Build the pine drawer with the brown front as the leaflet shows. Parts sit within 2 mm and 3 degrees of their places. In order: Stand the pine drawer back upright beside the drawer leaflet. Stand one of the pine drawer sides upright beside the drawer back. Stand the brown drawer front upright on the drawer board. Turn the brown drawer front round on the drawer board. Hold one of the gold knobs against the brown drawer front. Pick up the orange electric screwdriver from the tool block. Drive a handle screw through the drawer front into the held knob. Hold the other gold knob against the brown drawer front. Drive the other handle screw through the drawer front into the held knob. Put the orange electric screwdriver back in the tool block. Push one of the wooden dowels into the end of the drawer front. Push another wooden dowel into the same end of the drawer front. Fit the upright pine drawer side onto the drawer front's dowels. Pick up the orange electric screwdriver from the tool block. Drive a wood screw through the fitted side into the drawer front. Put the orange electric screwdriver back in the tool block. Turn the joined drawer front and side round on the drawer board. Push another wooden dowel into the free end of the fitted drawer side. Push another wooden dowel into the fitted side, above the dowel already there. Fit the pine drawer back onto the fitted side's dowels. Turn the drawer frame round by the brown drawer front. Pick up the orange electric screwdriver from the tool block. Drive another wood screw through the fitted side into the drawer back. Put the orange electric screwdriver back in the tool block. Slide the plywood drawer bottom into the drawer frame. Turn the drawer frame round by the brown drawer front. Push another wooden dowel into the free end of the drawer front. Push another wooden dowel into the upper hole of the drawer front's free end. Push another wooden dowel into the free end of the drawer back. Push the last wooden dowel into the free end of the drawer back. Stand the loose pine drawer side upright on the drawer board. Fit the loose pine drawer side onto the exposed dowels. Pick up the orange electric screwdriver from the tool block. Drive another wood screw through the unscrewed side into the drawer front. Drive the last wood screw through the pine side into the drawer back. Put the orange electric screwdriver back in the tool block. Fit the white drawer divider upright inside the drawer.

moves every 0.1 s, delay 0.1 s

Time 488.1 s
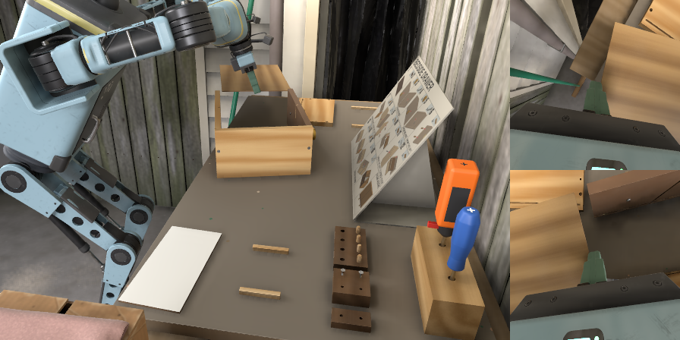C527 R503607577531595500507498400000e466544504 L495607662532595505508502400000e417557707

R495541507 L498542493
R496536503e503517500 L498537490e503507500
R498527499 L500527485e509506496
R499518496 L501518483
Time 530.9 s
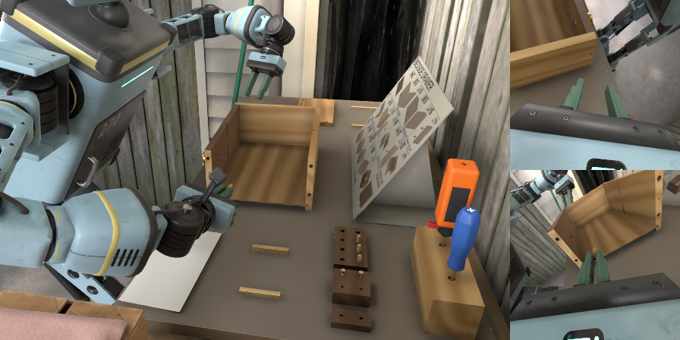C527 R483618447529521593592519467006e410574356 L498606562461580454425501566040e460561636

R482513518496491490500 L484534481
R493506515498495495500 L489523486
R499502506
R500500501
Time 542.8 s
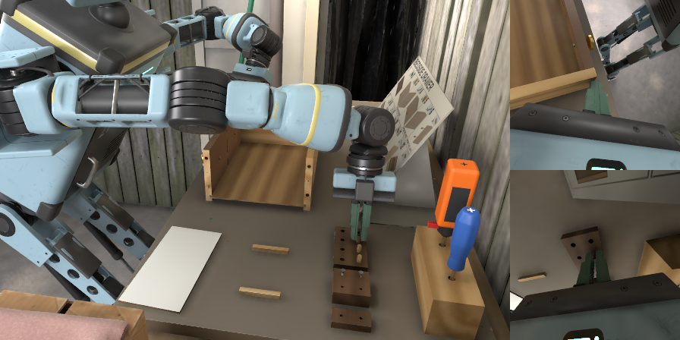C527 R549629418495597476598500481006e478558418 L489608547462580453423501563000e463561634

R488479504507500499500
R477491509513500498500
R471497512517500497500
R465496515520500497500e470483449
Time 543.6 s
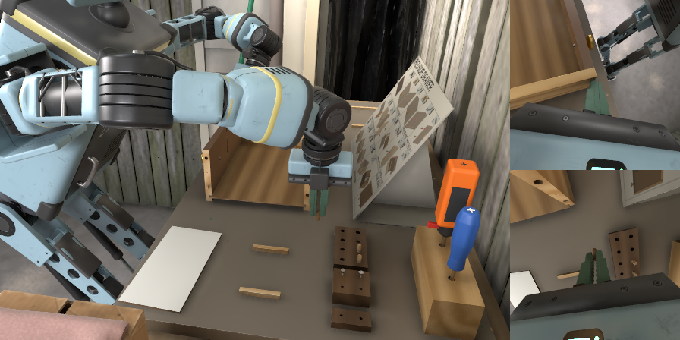C527 R528619428504598518598500481006e459546385 L489608547462580453423501563000e463561634

R450491521530499495500e449522455
R449490521530499495500e447525461
R449490520530500496500e447527468
R449490520530500496500e447528474
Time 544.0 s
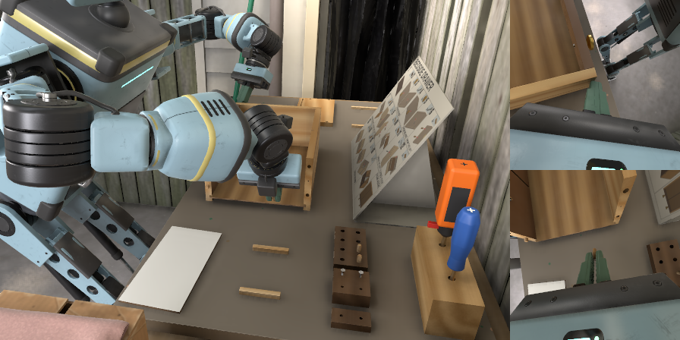C527 R507614437511581557598500481006e437554366 L489608547462580453423501563000e463561634

R449489519530499495500
R449488519530499495500
R449488518530499495500
R459490519524500496500
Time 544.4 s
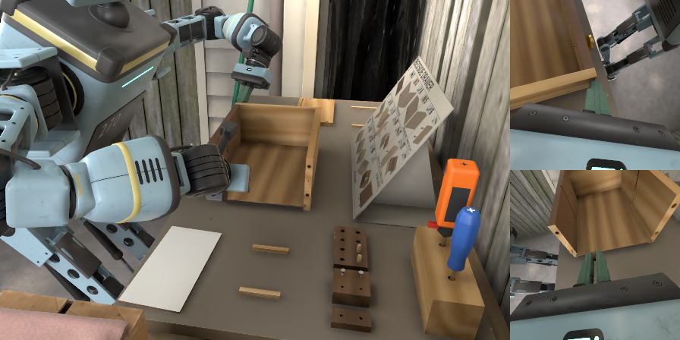C527 R485610446516549586598500481006e414566357 L489608547462580453423501563000e463561634

R476493521516500498500
R490496519508500499500
R497499510
hold
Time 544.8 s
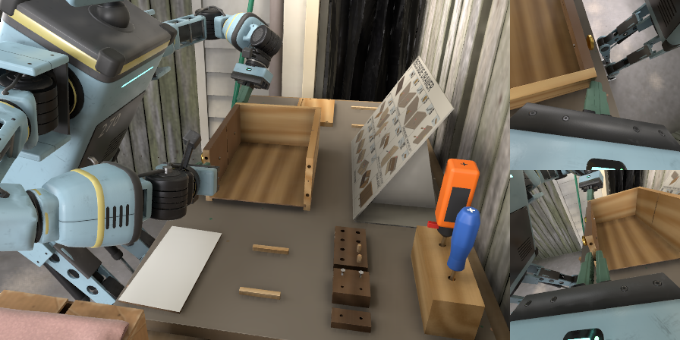C527 R473606454518525595598501481006e406571356 L489608547462580453422501563000e463561634

hold
hold
R500501502
R499500505
R498500507
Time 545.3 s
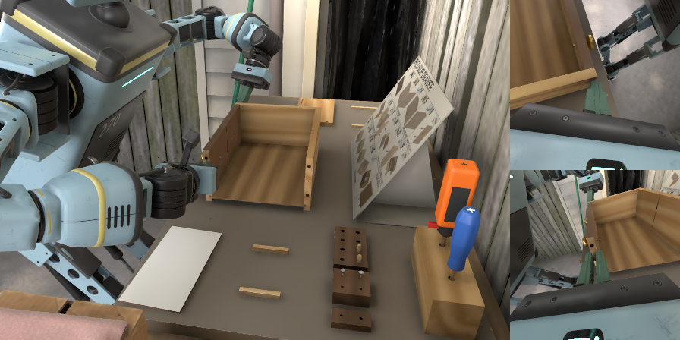C527 R473606455518525595598501481006e406572356 L489608547462580453423501563000e463561634

R498500507500501500500
R500500505
R501500504
R501500504
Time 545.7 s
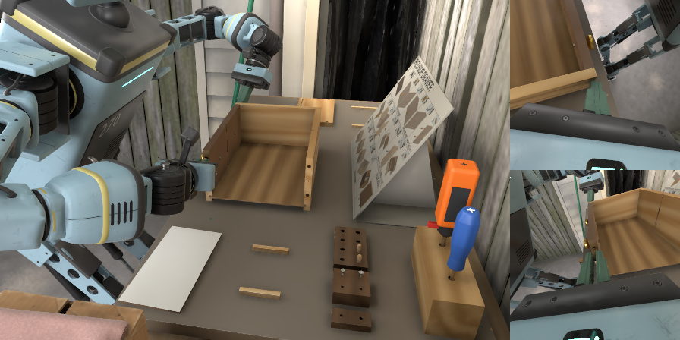C527 R473606458519525595598501480006e408572356 L489608547462580453423501563000e463561634

R500500504
R501501504
R501500504
hold
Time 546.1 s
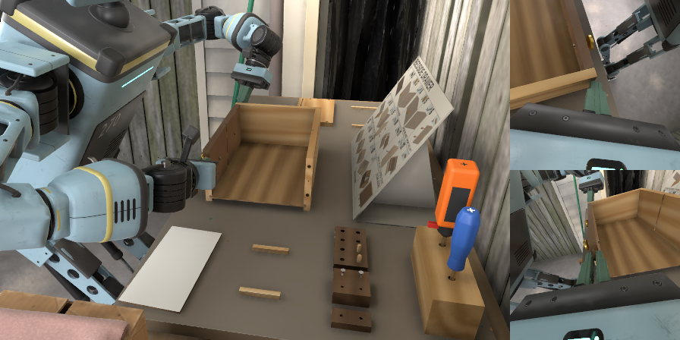C527 R473606459519525595598501480006e409572356 L489608546462580453423501563000e463561634

R500501503
hold
hold
R500501502500499500510
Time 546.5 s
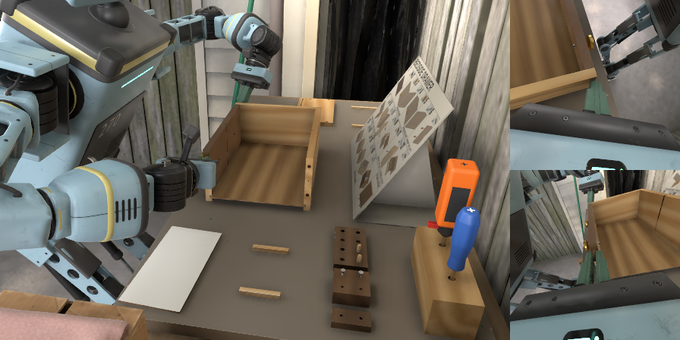C527 R473606460519525595598501480006e409572356 L489608546462580453423501563000e463561634

R500501502500499500508e504496500
R500501501500500500500e502497500
hold
R499500497
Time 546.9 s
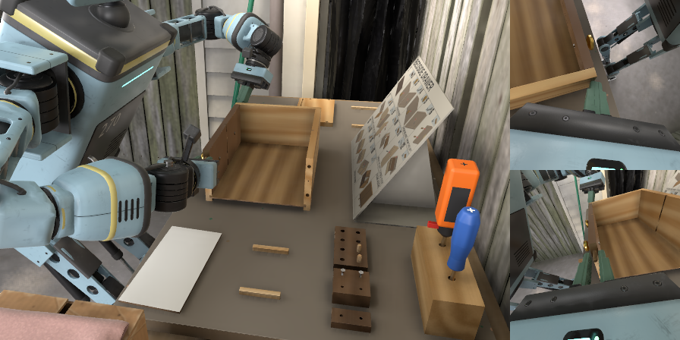C527 R473606460519525595598501480014e410572356 L489608547462580453423501563000e463561634

R499500493
R498500489
R498500488
R499500491
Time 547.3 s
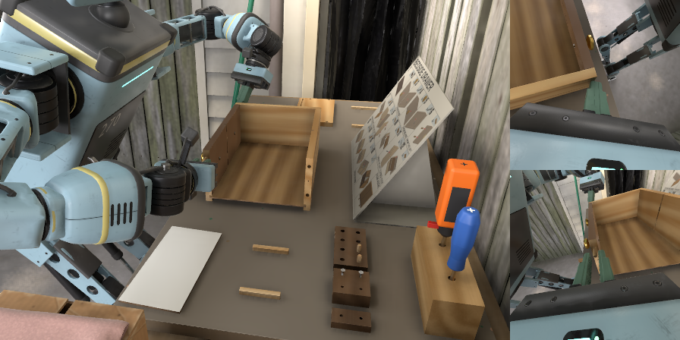C527 R472606457519525595598501480014e408571356 L489608547462580453423501563000e463561634

R499500496
R503500498
R508500499
R510501500
